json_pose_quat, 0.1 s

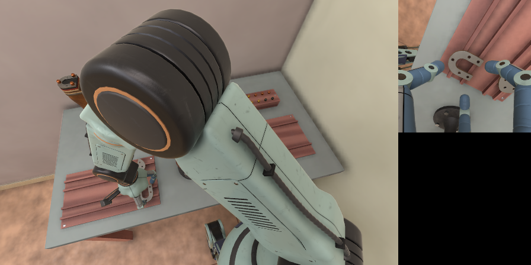R 246 349 64, -1 0 -100, 100 2 -1, 69, tips 0 -42 146, 37 21 147, -37 21 146. Base. Head -14 60. Camera 38 194 746, 49 -12 -86, -24 -97 0
{"arm": {"position": [0.246, 0.349, 0.064], "rotation": [0.001, -0.698, -0.716, 0.005], "gripper": 0.069, "thumb": [0.000, -0.042, 0.146], "index": [0.037, 0.021, 0.147], "middle": [-0.037, 0.021, 0.146]}, "base": [0.000, 0.000, 0.000], "head": [-0.246, 1.044]}

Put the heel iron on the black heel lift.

{"arm": {"position": [0.246, 0.348, 0.058], "rotation": [0.002, -0.695, -0.719, 0.003], "gripper": 0.068, "thumb": [0.000, -0.043, 0.146], "middle": [-0.037, 0.022, 0.146]}}
